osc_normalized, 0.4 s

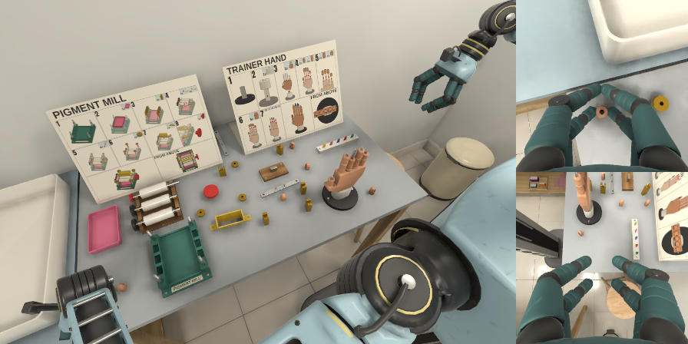R 403 -241 237, 1 50 -87, 100 -2 0, 26, tips 18 -21 131, 19 21 131, -19 21 131, -19 -21 131. L 319 753 34, 15 49 -86, 96 -28 0, 0, tips 19 5 131, 19 -8 131, -19 -15 131, -19 15 131. Base. Camera 60 401 676, 57 -23 -79, -41 -91 -3

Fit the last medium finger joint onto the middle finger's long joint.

[0.000, 0.000, 0.000, 0.000, 0.000, 0.000, 0.53, 0.000, 0.000, 0.000, 0.000, 0.000, 0.000, 0.000, 0.000, 0.000, 0.000, 0.000, 0.000, 0.000, 0.002, 0.121, 0.000, 0.000, 0.000, 1.00, 0.000, 0.000, 0.000, 0.000, 0.000, 0.000, 0.000, 0.000, 0.000, 0.000, 0.000, 0.000, 0.000, 0.000, 0.000]
